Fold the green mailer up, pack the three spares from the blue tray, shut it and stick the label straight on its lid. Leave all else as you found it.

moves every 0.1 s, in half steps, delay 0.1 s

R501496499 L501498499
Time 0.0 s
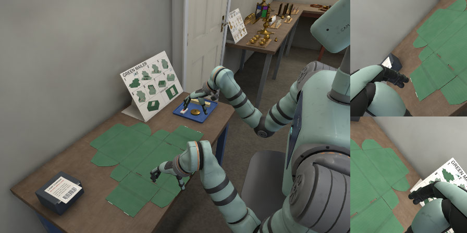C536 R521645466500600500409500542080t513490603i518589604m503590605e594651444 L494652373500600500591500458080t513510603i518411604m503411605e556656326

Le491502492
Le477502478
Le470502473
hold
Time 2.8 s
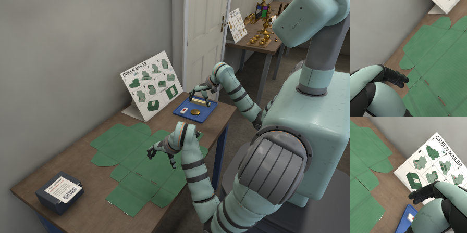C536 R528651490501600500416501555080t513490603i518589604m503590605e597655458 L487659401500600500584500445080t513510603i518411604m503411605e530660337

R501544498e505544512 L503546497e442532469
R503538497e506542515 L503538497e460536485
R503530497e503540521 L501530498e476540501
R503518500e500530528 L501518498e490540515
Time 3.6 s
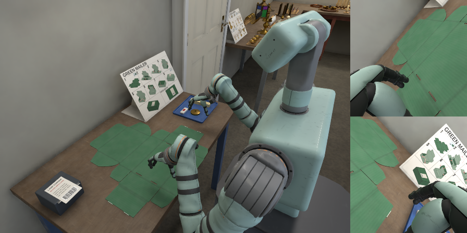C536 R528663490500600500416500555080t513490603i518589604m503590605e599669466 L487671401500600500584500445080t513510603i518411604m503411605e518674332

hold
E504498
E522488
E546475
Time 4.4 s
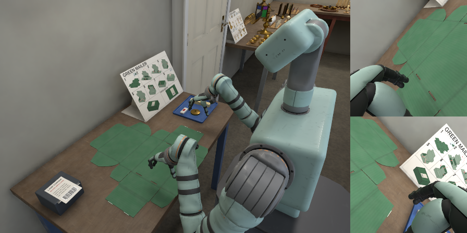C536 R528663490501600500416501555080t513490603i518589604m503590605e600668466 L488671401500600500584500445080t513510603i518411604m503411605e517674332

hold
hold
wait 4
Ri499500500m500492500
Ri497500500m500471494
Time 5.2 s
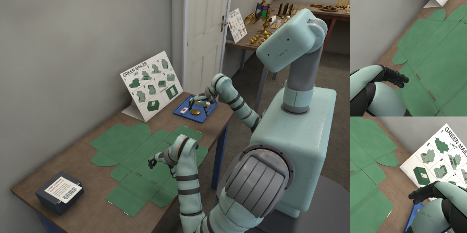C536 R528663490501600500416501555080t513490603i518589604m503590605e600668466 L487671401500600500584500445080t513510603i518411604m503411605e517674332

Ri496500500m501454476
Ri496500500m502458464
Rm503477467
hold
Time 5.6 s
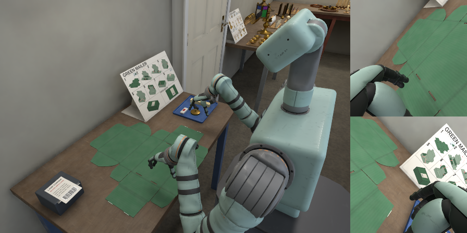C536 R528663490501600500416501555064t513490603i514589604m504544584e600668466 L487671401500600500584500445080t513510603i518411604m503411605e517674332

Rm500498493
Rm500499495
R497502499t500503501i500496501m500500497 L493500497t500497501i500503501m500504500
R484516505499500498500t500508501i500491498 L471508495499500498500t500495501i500505501m500505500
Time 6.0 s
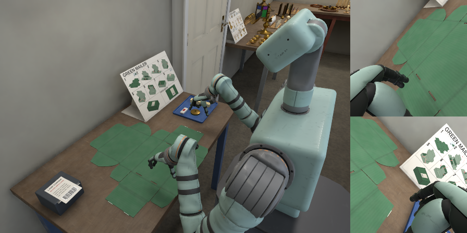C536 R528663490501600500416501555060t513489603i513588604m505536565e600668466 L487671401500600500584500445080t513510603i518411604m503411605e517674332

R469530511498500497500t500511497i500488492 L443516494497500495500m500505500
R458542516497500495500t500512492i500490489 L421522492496500493500t500495500i500505500m500505500
R450548518496500493500t500511487i500493488 L405526490496500493500t500493501i500504501m500502500
R447552521496500493500t500507491i500497494 L401528491497500495500t500499500i500501500
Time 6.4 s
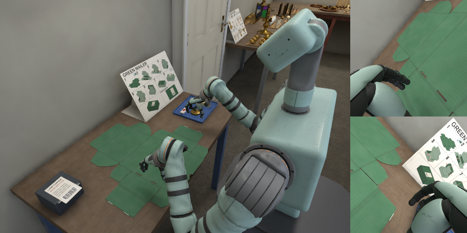C536 R522669493503600498416504555041t513501602i513573598m505537563e597668466 L476674400504600497584496445075t513505604i518417605m503416605e510671329

R445554519496500493500t500504493i500498496 L401528491497500495500t500493501i500504501m500503500
R447556521497500495500t500503500i500497499m500500499 L402528490496500493500t500481501i500513501m500507500
R450556518497500495500t500499500i500500499m500500499 L402528490496500493500t500501500i500499500m500501500
R456554517497500495500t500500499m499500500 L407530489497500495500i500496499m500499500
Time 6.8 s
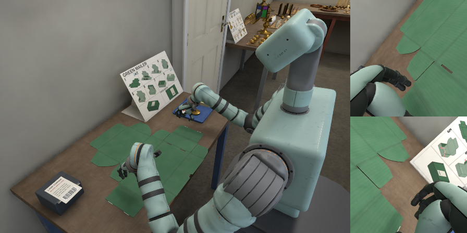C536 R510682497509599494417511554031t513509592i513569592m505537562e590665469 L454681399509599494583489446061t513496606i518423607m504420605e499664327

R466552513498500497500m500500501 L421534489498500497500
R482548505499500498500 L454542492499500498500t500505499
R497544499 L486546493
R505534497 L503538493
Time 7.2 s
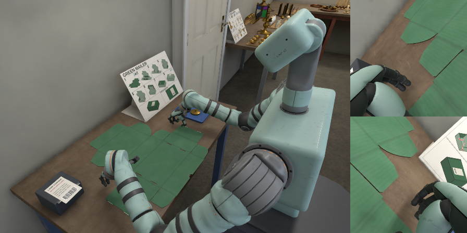C536 R502694500513599491417516554031t513509591i513570591m505537563e585663469 L438690397514599491583484446069t513502605i518420606m504419605e492659328

R508520495 L510524493
R515508490 L516510492
R520504487 L521506489
R522504486 L523506485
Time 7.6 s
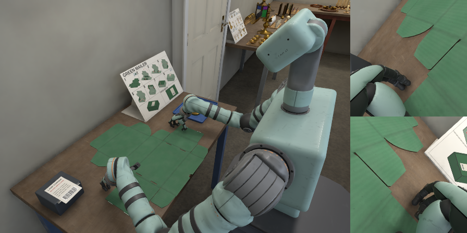C536 R504699499512599492417515554032t513509591i513570590m505537563e587664468 L439695395512599492583486446072t513502605i518419605m503417604e494661326

R522504486i500499502 L523504485m500504501
R523504485 L523504485m500505502
R522500486 L522502486m500506502
R513490494 L512490492m500507502
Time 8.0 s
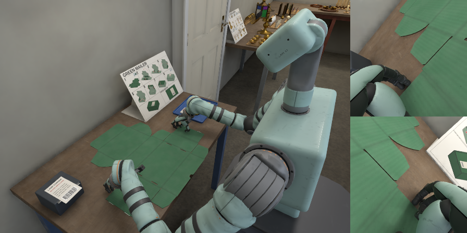C536 R508699496512599492417514554032t513509591i513570590m505537563e591667466 L443695393512599493583486446073t513502605i518419605m503415604e497663322

R504480492499500498500i500498502 L504482502498504497500m500508501
R504478469503500505500i500499501 L508484516500516500500m500502500
R510484439508500512500i500500499 L518490527502530503500m500498499
R517484412511500517500 L525490538503544505500
